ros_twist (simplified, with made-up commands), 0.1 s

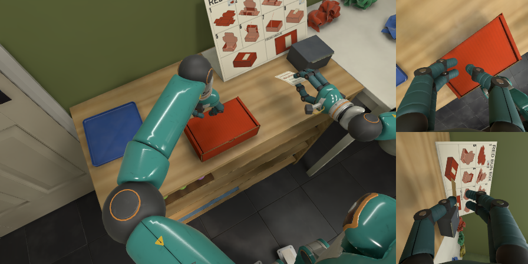R 558 -167 947, 98 5 -20, 20 0 98, 16, tips 0 -18 146, 12 14 146, -12 14 146. L 588 144 928, 15 -16 -97, -56 -83 5, 13, tips 0 15 145, 12 -16 146, -12 -13 146. Base. Camera 223 304 1531, 46 -16 -88, -41 -91 -5

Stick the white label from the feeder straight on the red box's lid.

right_twist: {linear: {x: -0.049, y: 0.223, z: 0.009}, angular: {x: -0.02, y: 0.10, z: 0.02}}
right_gripper: {position: 0.014}
right_thumb: {thumb_x: 0.000, thumb_y: 0.000, thumb_z: 0.000}
right_index: {index_x: 0.000, index_y: 0.000, index_z: 0.000}
right_middle: {middle_x: 0.000, middle_y: 0.000, middle_z: 0.000}
left_twist: {linear: {x: 0.000, y: 0.000, z: 0.000}, angular: {x: 0.00, y: 0.00, z: 0.00}}
left_gripper: {position: 0.005}
left_thumb: {thumb_x: 0.000, thumb_y: -0.015, thumb_z: 0.000}
left_index: {index_x: 0.000, index_y: 0.014, index_z: 0.000}
left_middle: {middle_x: 0.000, middle_y: 0.011, middle_z: -0.001}
cmd_vel: {linear: {x: 0.000, y: 0.000}, angular: {z: 0.00}}
